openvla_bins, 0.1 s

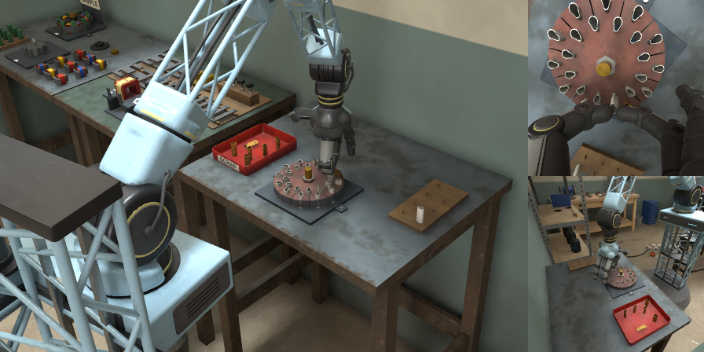R 171 -23 1701, 7 85 53, 30 -52 80, 3, tips 0 -17 159, 30 95 176, 0 10 161, -30 95 176. Camera 1814, -7 -84 -54

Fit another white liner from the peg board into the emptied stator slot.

128 127 128 128 128 128 0 128 122 132 128 128 128 128 137 133 128 128 128
